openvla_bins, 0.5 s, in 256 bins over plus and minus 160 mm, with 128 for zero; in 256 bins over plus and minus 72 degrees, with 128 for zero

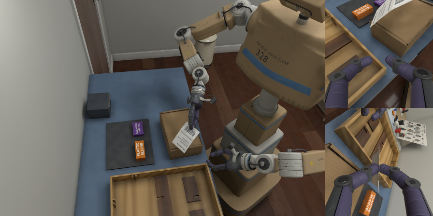R 126 81 1077, -19 95 -24, -40 -30 -87, 0, tips 0 -7 145, 0 6 146. L 199 205 1027, -67 7 74, 54 -63 56, 21, tips 0 19 146, 0 -18 146. Base. Camera 1041, 0 -66 -75

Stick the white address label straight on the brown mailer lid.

163 146 113 128 123 123 0 128 128 128 128 128 128 128 128 128 128 128 128 43 128 128 128 128 128 128 128 128 128
